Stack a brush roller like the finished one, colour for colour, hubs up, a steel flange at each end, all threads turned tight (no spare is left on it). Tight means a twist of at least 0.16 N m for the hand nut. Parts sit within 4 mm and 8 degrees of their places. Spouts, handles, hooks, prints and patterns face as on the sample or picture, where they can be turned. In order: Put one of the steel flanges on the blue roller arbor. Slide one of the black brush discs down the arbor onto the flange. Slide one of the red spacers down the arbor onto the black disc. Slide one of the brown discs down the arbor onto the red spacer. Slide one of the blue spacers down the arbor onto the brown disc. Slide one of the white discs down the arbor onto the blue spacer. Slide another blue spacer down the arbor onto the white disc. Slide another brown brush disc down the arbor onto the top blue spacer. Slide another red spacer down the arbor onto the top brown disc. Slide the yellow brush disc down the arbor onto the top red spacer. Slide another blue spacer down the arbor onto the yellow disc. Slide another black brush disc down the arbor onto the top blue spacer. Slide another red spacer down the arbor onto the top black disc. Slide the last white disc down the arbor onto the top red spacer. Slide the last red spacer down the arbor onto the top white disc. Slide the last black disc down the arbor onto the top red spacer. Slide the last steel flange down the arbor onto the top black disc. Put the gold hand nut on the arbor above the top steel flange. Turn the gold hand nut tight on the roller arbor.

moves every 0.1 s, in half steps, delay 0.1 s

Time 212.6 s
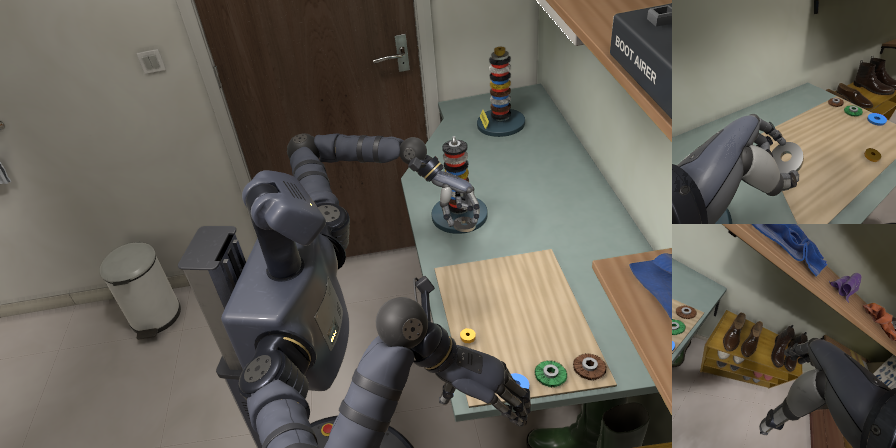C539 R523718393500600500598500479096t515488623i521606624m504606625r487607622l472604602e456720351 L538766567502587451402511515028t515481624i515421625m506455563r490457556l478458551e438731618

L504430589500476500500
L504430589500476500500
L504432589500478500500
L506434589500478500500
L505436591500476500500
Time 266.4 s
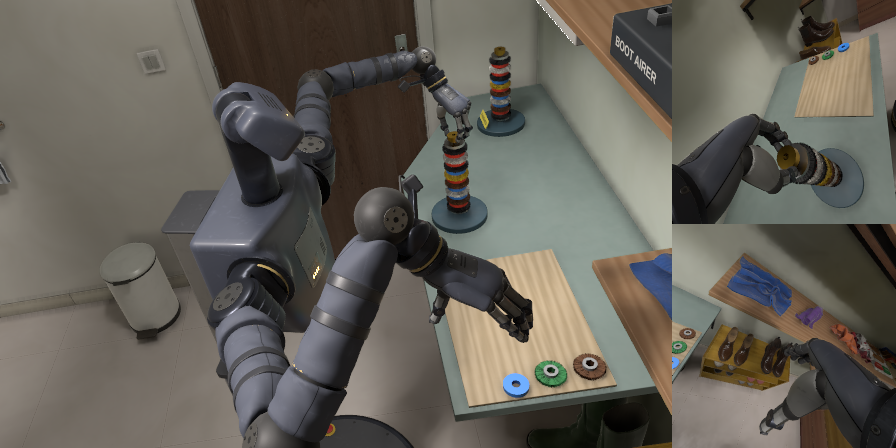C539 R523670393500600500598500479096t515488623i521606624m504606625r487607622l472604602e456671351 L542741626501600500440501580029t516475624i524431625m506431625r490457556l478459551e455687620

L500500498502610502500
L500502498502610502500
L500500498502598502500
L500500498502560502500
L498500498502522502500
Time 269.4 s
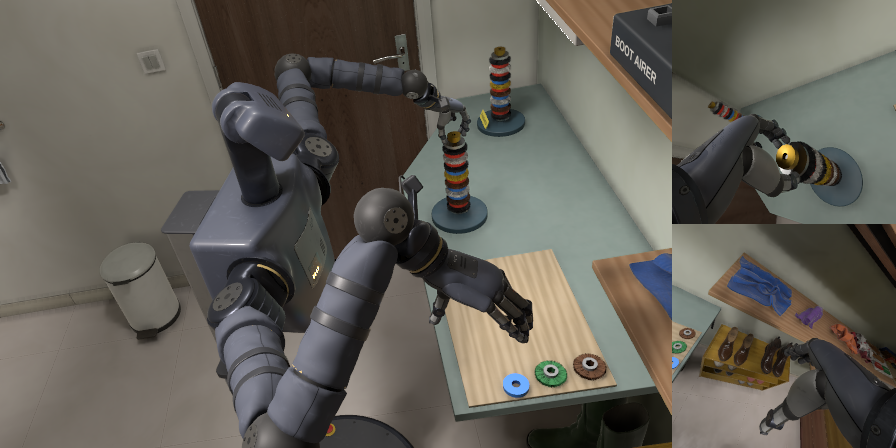C539 R523670393500600500598500479096t515488623i521606624m504606625r487607622l472604602e456671351 L542741626500600500419500442045t515484624i524423625m506423625r490460566l479461559e443672617

L502500500500406500500t500499500i500501500m500501500
L502502500500424500500t500495500i500505500m500505500
L500502500500460500500
L498500502500486502500t500495500i500505500m500505500
Lt500496500i500505500m500505500
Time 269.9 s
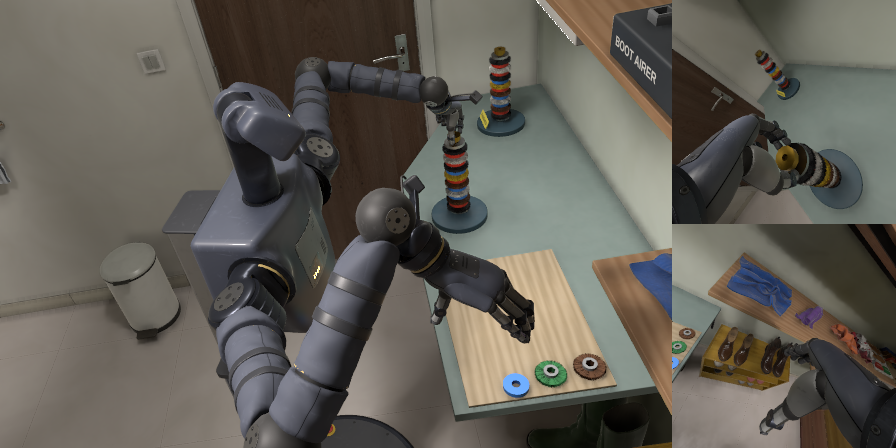C539 R523670393500600500598500479096t515488623i521606624m504606625r487607622l472604602e456671351 L543741626501600500465501406037t515480624i524428625m506428625r490460566l479461559e455677619

Lt500496500i500505500m500505500
Lt500499500i500505500m500500499
Lt500493498i499503499m500503498
Lt501482495i498507498m500508497r500499498l500500498
L500500498500526500500t502475493i498511497m500512497r500500497
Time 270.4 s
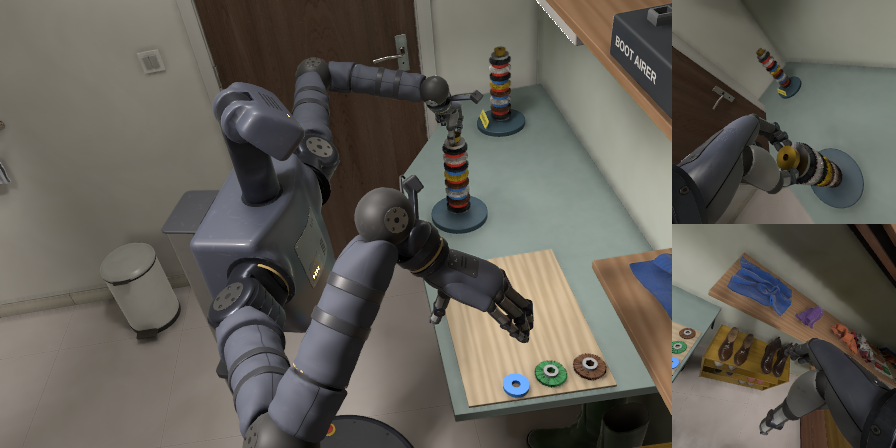C539 R523670393500600500598500479096t515488623i521606624m504606625r487607622l472604602e456671351 L542741626500600500466500406032t515477624i524431625m506430625r490460566l479461559e455678619

L500500500500568500500t501481495i499509497m500510497l501500497
L498500500500592500500t501481495i499510497r500500497e433474492
L498500500498594500500t501480495r500500497l501499498
L498500500498586500500t501477493i498512497m499512496l501499498e467460487
L500500498500576498500t502474492i498514497m499514496r500500497l500500498e489452487
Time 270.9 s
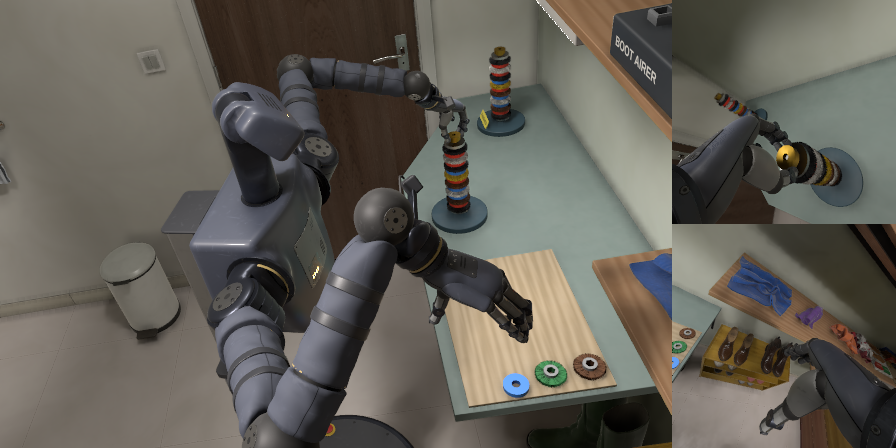C539 R523670393500600500598500479096t515488623i521606624m504606625r487607622l472604602e456671351 L542742626499600500420499440030t516476624i524431625m506430625r490460562l479460556e445673617

L500500500500566498500m500514495l500500498
L500500500500562500500r500499497l500500498
L500500500500564500500t502473491l500499498
L500500500500568500500
L500500500500574500500i498513496r500499498l500499499
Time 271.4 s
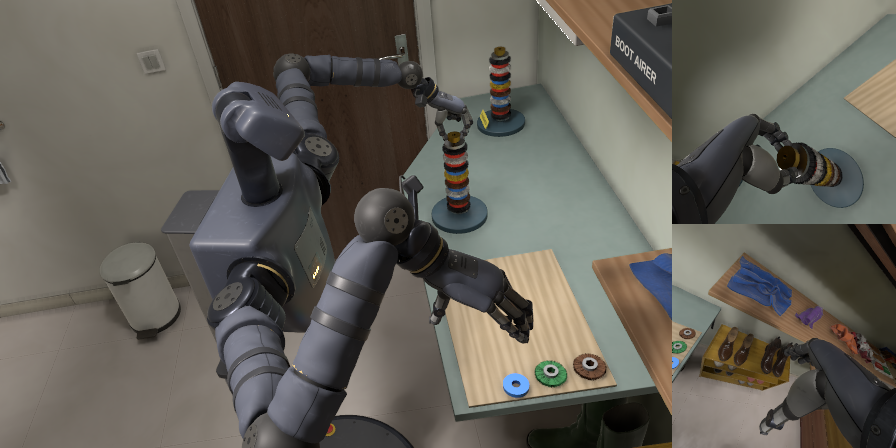C539 R523670393500600500598500479096t515488623i521606624m504606625r487607622l472604602e456671351 L542741626500600500400500505029t516476624i524432625m506431625r490459558l478459552e442672617

L500500500500586500500
L500500500500594500500
L500500500500590500500t501473491r500498499
L500500498500580500500
L500500498500572500500
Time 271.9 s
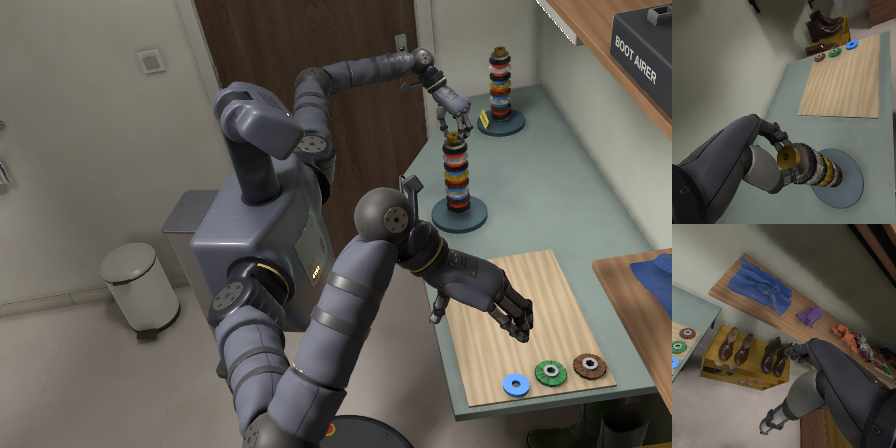C539 R523670393500600500598500479096t515488623i521606624m504606625r487607622l472604602e456671351 L542741626500600499433500574029t518476624i524432625m506431625r490457556l478459551e454685619

L500500498502570500500
L498500498502572500500t496473491m499511496
L498500500500568500500
L498500500500542502500t492473491
L502500500500516502500
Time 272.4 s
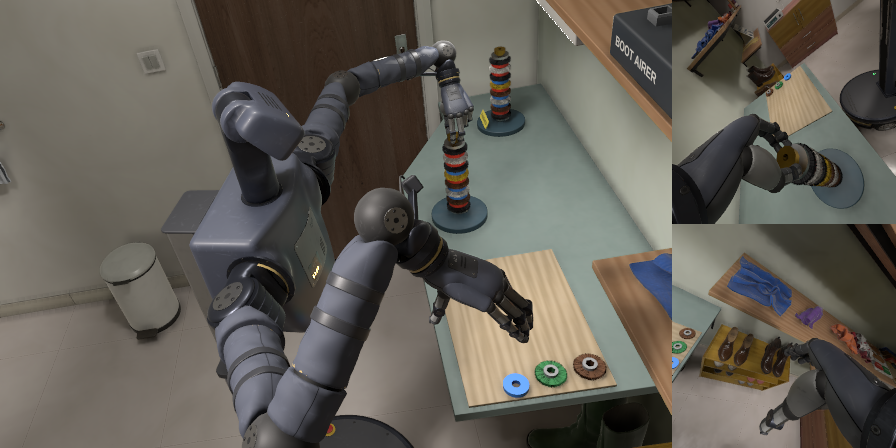C539 R523670393500600500598500479096t515488623i521606624m504606625r487607622l472604602e456671351 L542741626500600499488501599027t523475624i524432625m504432624r490457556l478459551e472689618

Lt489475491
hold
L502500500502504498500
L502500498502524498500t488475491m502512496
L502500498502542500500
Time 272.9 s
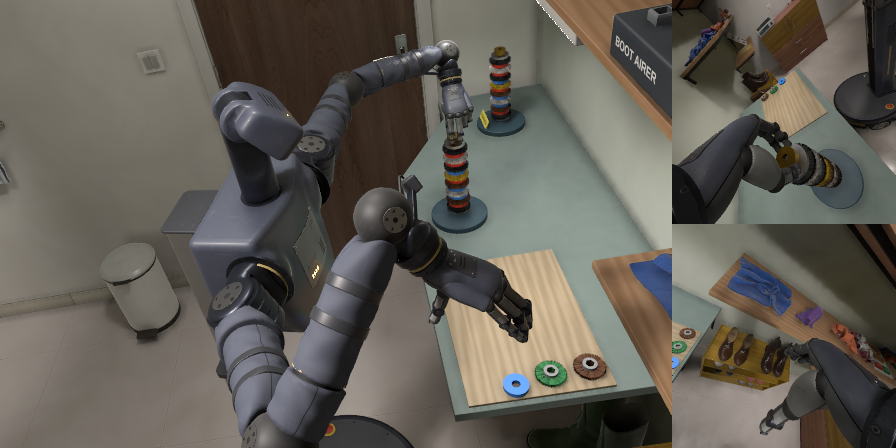C539 R523670393500600500598500479096t515488623i521606624m504606625r487607622l472604602e456671351 L542741626500600500493501600027t522474624i524432625m504432625r490457556l478459551e475690617

L504500498500532500500t487475491
L506500499500514500500
Lt485475491i499510497
hold
L510500499t494482494i499507498m500510496
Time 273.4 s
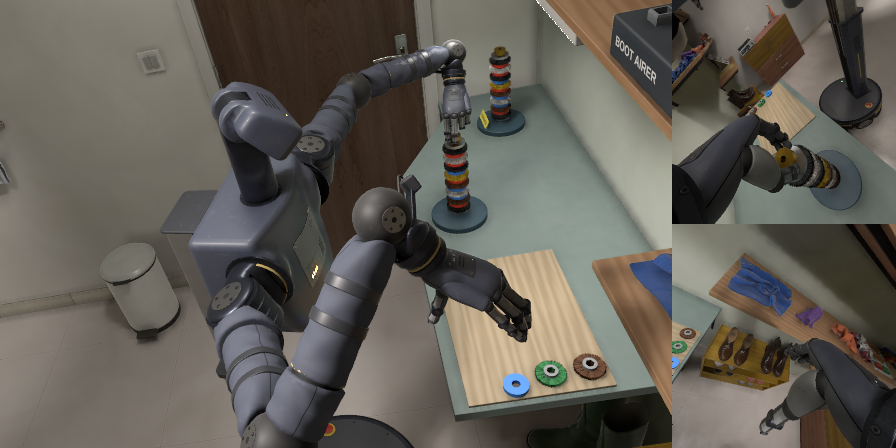C539 R522670393500600500598500479096t515488623i521606624m504606625r487607622l472604602e456671351 L541741626499600499511501599025t520473624i524435624m506431625r490457556l478459551e480691616

L510498499t497494499i499502500m500504499
Lt501501500i500498500m500501500
L510496499t500503500i500497500m500499500
L508496499502500498500t499504500i499497500m500497500
Lt498503500i499497500m500496500
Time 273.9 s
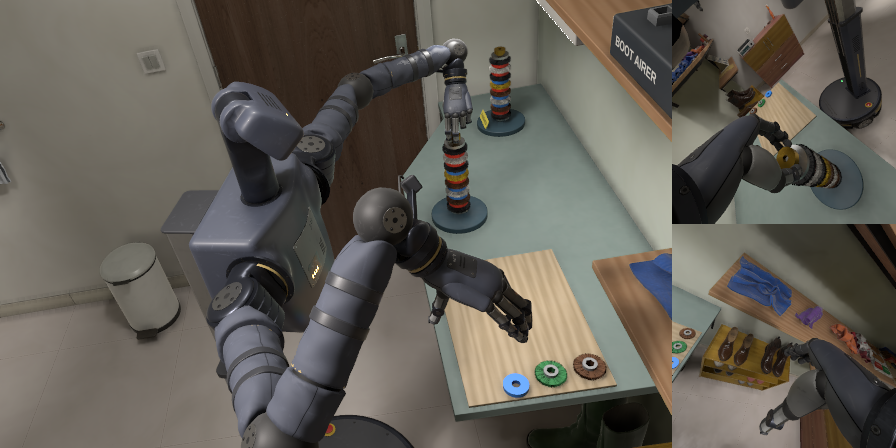C539 R523670393500600500598500479096t515488623i521606624m504606625r487607622l472604602e456671351 L542741626500600499512501599032t523477624i525431625m506429626r490457556l478459551e480691615

L500494500t495510500i499489500m500491500r500502504l500501502
L498478500500494500500t493511500i500488500l501502505
L496460500500486500500t494507500i500492500r500502507l500501504
L482448498500478500500t497502500i500498500r500500504
L464444497500472500500t499499500r500500502l500500502
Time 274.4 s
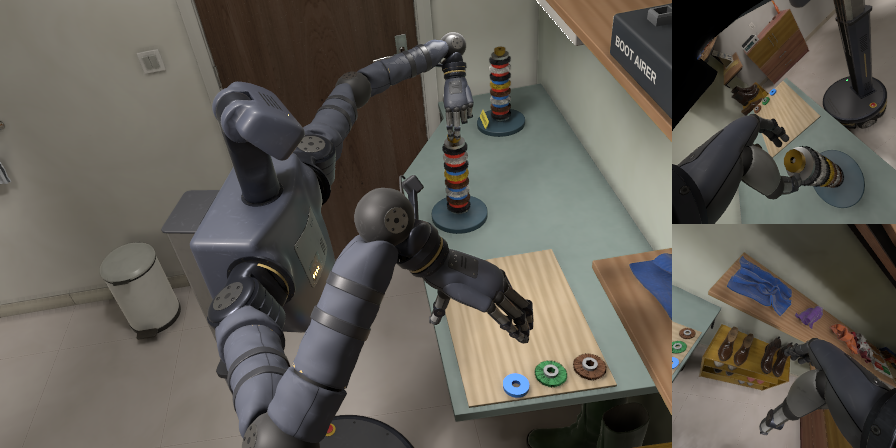C539 R523670393500600500598500479096t515488623i521606624m504606625r487607622l472604602e456671351 L542735625500600500505500600053t516488624i524419625m506420626r490459562l478460556e479691616

L441460490500470500500r500500502
L421478486500470500500e382488515
L411488485500470500500r500500502l500500502
L415492484498472500500r500500502
L433496488498478500500
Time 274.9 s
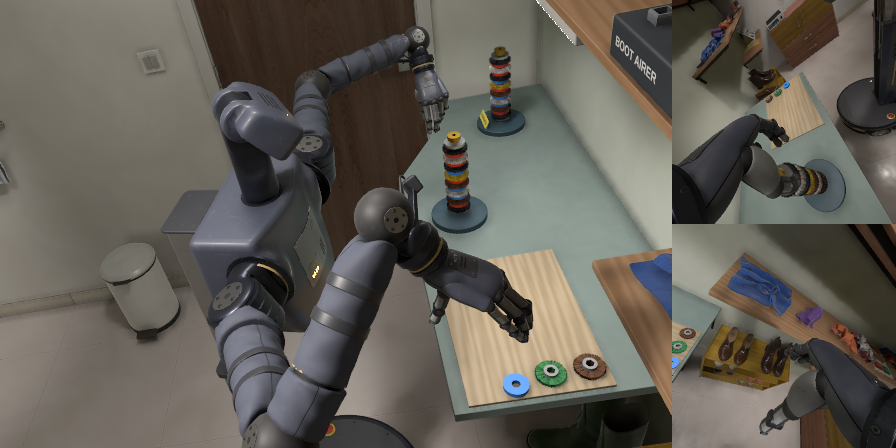C539 R523670393500600500598500479096t515488623i521606624m504606625r487607622l472604602e456671351 L523727623500600501478499598052t515487624i524420625m506420626r490459564l478460558e453687620

L457496492498486500500r500501501l501500501
L478498496500492500500l501501501
hold
hold
hold
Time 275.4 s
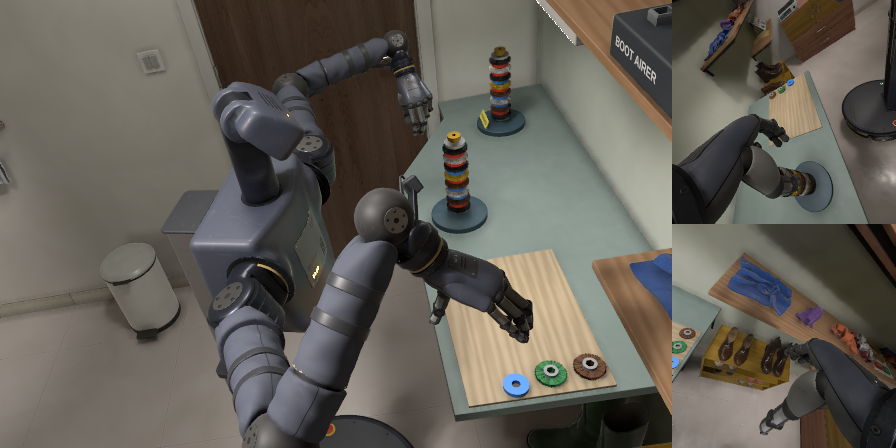C539 R523670393500600500598500479096t515488623i521606624m504606625r487607622l472604602e456671351 L515727621500600500469500595052t515487624i524420625m506420626r490460566l479461560e438685618

hold
hold
hold
hold
hold
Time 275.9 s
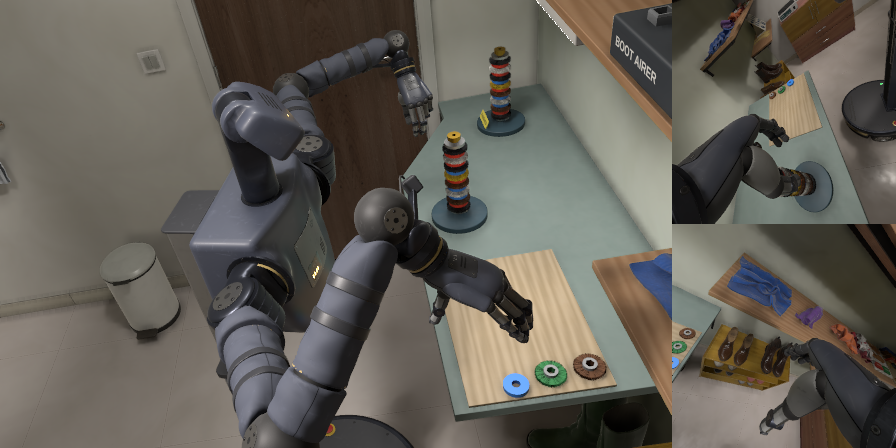C539 R523670393500600500598500479096t515488623i521606624m504606625r487607622l472604602e456671351 L515726621500600500469500595052t515487624i524420625m506420626r490460566l479461560e439685618

hold
hold
hold
hold
hold
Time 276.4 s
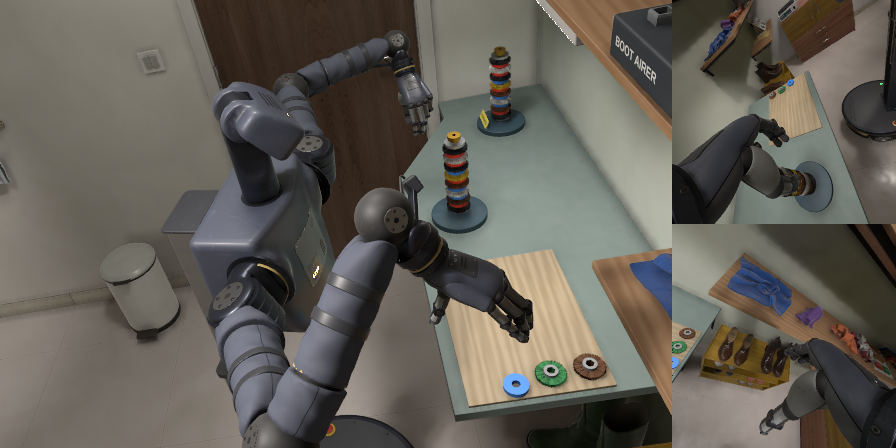C539 R523670393500600500598500479096t515488623i521606624m504606625r487607622l472604602e456671351 L515727621500600500469500595052t515487624i524420625m506420626r490460566l479461560e439685618

done
